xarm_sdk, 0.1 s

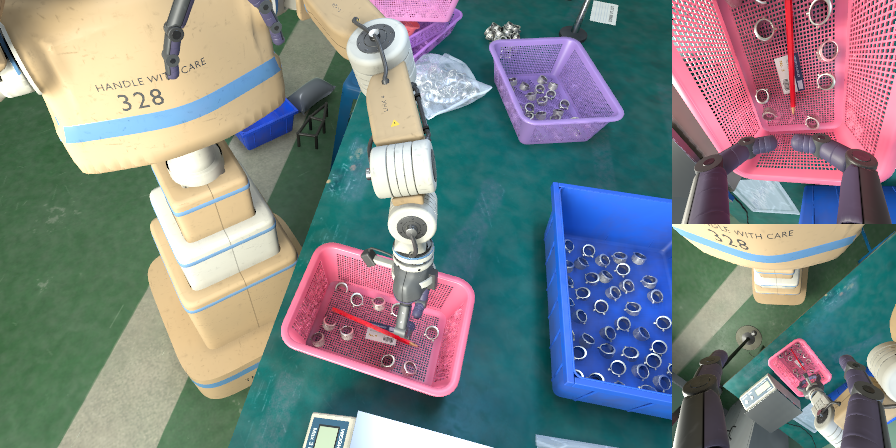R 279 51 467, 0 0 -100, 0 100 0, 126, tips 0 -74 146, 0 74 147. L 596 181 89, 27 -4 -96, -52 84 -18, 13, tips 0 15 130, 0 -14 130. Camera 830 -100 837, -52 29 -81, 50 87 0
right.set_servo_cartesian([279.1, 50.6, 467.1, -179.9, -0.1, -180.0])
right.set_gripper_position(850)
right.move_thumb(0.0, -74.4, 146.1)
right.move_index(0.0, 73.6, 146.7)
left.set_servo_cartesian([596.3, 181.1, 88.6, -169.1, 12.0, -146.0])
left.set_gripper_position(88)
left.move_thumb(0.0, 15.3, 129.9)
left.move_index(0.0, -14.4, 130.5)

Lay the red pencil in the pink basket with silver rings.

right.set_servo_cartesian([279.1, 50.2, 467.1, -179.9, -0.1, -180.0])
left.set_servo_cartesian([594.8, 180.4, 132.0, -169.3, 11.6, -146.0])
left.set_gripper_position(86)
left.move_thumb(0.0, 15.3, 130.0)
left.move_index(0.0, -13.9, 130.4)
